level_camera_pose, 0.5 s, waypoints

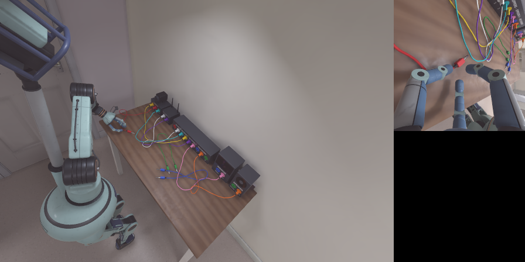R -369 1043 928, 76 64 -6, 24 -37 -90, 29, tips 0 -23 146, 19 11 146, -20 11 147. Base. Camera 1889, 13 72 68, 98 -18 0
R408761482576564494524463410029t500500500i500500500m500500500 B500500500

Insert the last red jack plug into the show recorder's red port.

R408762483575564483510463408029i499499500
